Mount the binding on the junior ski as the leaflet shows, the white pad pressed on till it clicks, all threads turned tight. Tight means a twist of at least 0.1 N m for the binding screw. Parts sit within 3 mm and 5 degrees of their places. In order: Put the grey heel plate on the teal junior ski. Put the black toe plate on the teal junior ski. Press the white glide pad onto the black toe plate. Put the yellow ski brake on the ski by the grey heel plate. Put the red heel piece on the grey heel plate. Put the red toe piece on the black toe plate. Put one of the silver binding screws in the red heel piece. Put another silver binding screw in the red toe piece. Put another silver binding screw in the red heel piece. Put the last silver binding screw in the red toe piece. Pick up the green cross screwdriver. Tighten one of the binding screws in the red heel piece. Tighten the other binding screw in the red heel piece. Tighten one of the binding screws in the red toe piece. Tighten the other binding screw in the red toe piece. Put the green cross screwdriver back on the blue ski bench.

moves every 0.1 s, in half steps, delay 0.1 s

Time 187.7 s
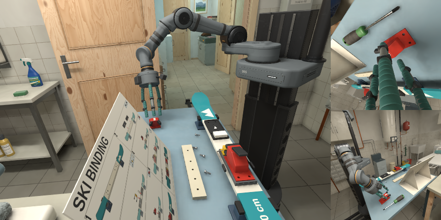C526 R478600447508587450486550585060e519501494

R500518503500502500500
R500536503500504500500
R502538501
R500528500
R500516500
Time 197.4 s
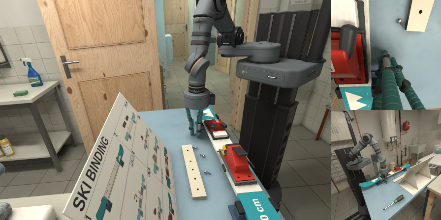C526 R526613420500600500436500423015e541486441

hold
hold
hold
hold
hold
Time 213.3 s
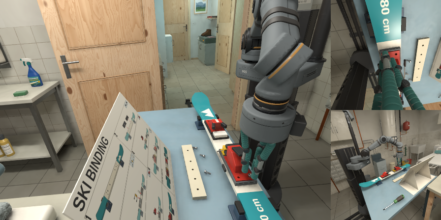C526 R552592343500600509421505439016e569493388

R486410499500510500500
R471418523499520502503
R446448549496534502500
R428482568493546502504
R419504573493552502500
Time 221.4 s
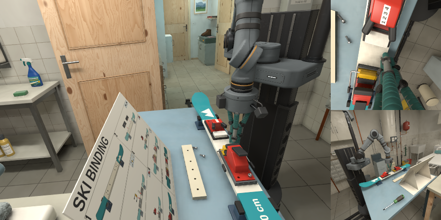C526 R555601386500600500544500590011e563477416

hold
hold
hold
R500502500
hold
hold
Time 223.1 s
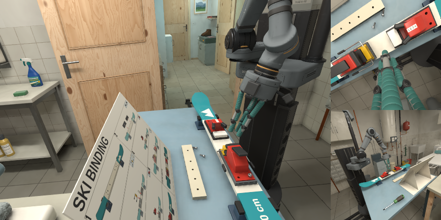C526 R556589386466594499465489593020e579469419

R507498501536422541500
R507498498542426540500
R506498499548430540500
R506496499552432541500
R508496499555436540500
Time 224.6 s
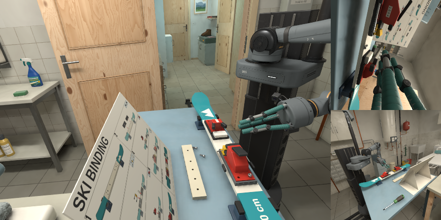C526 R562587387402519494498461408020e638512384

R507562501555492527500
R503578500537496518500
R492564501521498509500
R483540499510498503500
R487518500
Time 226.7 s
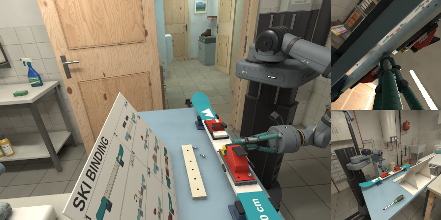C526 R558604386400500493507500400010e637546381

hold
hold
R503480500
R503458500
R499440507500500490500
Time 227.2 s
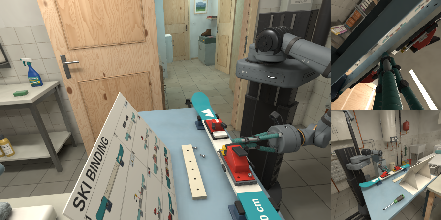C526 R558602386400500493507500400009e637544381

R493432518500500482500
R492430525499502476500
R490436528499502473500
R489446529500502469500
R488456534500504466500e453366544
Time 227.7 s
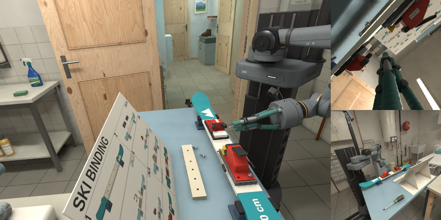C526 R557585390402519492508498400009e637515382

R487468538499504463500e431366570
R484480541500502459500e399370606
R484490544501502454500e367378629
R486498545501504452500e355394637
R486502545502504450500e360412631
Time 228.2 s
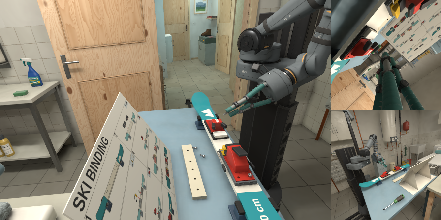C526 R553578401416554493506495400009e615479406

R489504545502502450500e368432627
R490506544502502450500e381448622
R490506544502502450500e397458615
R490508544501502449500e410468605
R490512544502504450500e424480588
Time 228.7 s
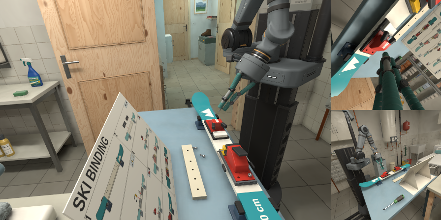C526 R550579415453588495501495400009e578459445

R491516536501504454500e439494561
R490520531500502459500e448498532
R493526528501502462500e449506512
R492534525501502464500e443520497
R492540516500500472500e445526488
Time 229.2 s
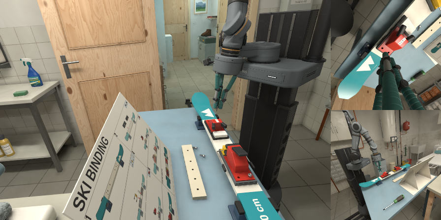C526 R548584424490599497497497400009e563460454

R496538502498500483500e460530482
R500528490e481524482
R504514493e495512488
Re500504500
R500500500
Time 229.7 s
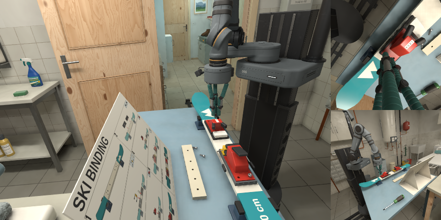C526 R547591425501600497496497400009e558465450

hold
hold
R502506494
R502512491
R501514493
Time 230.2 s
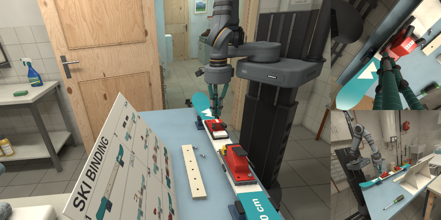C526 R547592424500600497496497400009e558465450

R500514497e497514495
R500514500e497514497
R500514503e495512493
R500508500e497506495
Re500502500
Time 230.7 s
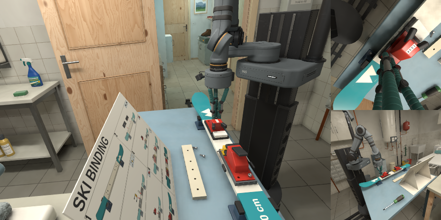C526 R547596423500600497496497400009e557468447

hold
hold
R500500500500500500510
R500500500500500500506
hold
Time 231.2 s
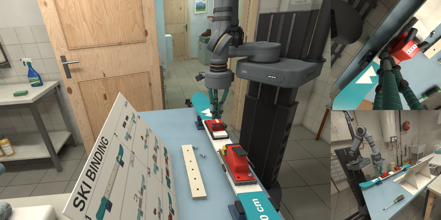C526 R547596423500600497496497400010e557468447

hold
hold
hold
R499480504
R498458506
R491438498500502500500
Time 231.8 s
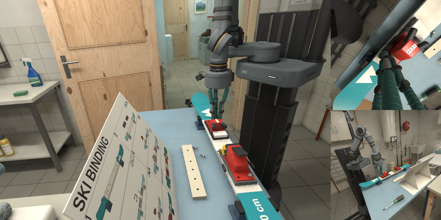C526 R547594423500600497496497400016e557467449

R483432483501506498503
R471442450503510500500
R463462420503514500503
R457482405504516501500
R455500401504516501500
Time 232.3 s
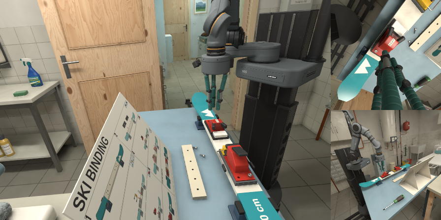C526 R541579415501600497489497401019e559462452

R457522405502516501500
R461542413502514501500
R468566429502510501503
R475584446499508502503
R482592462497508503500
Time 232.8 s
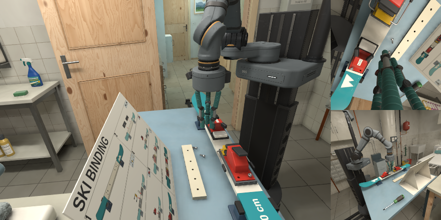C526 R531587391501600501476502403022e551475430

R486586473
R493568484
R496548492
R500524497
hold
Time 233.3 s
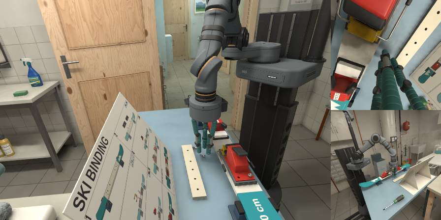C526 R528607385501600501473501404022e546489418

R500500500500502500500
R500500500500502500500
hold
hold
R499512502
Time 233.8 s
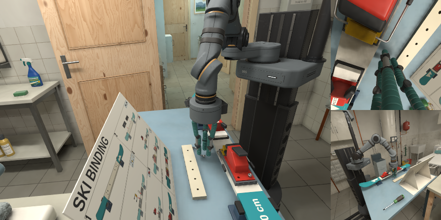C526 R528608385500600501472501404022e546489418

R497524500499498502500
R498528499
R500522500
R500512500
hold
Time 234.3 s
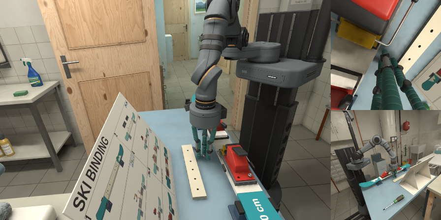C526 R528613385500600500473500404022e545493416

hold
R502502501500500500478
hold
hold
hold
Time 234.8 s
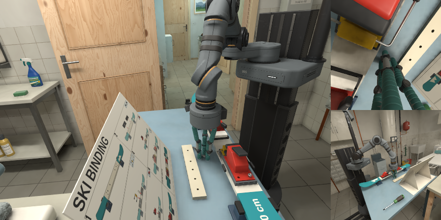C526 R528613385500600500473500404014e545493417

hold
hold
hold
hold
hold
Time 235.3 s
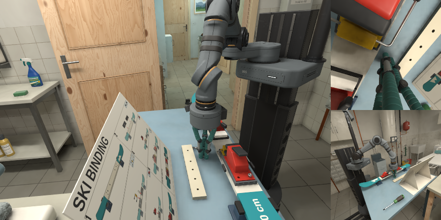C526 R528613385500600500473500404007e545493417

hold
R500476500
R503450500500498500500
R512426502501490498500
R523410501501480498500
R538406501501464498500
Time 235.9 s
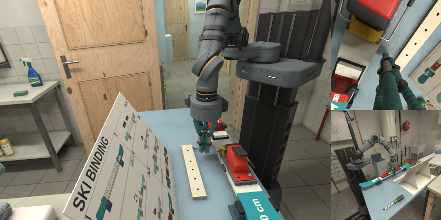C526 R529601385500600499478499403006e549482422

R556416502501450498500
R576448503503432500500
R590486504503418500500
R586528503503422500500
R567554504501440498500e527522480
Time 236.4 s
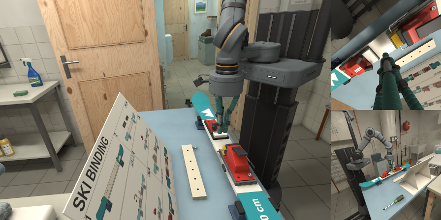C526 R545587385499600500528500404007e559473426

R539558503500464497500
R514544501500486497500
R503524500
R500508500
hold
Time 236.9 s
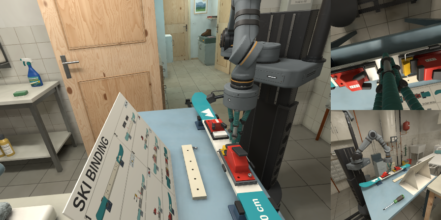C526 R555599386500600501555500417006e563478421

hold
R499506502497498500500
R499512502
R500512503
R502508501
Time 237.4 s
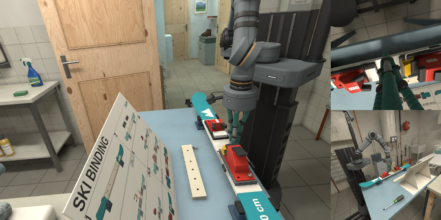C526 R555600386500600499556499417006e562479421

R500504500
R500502500
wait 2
R500500500500500500513
hold
R500498500
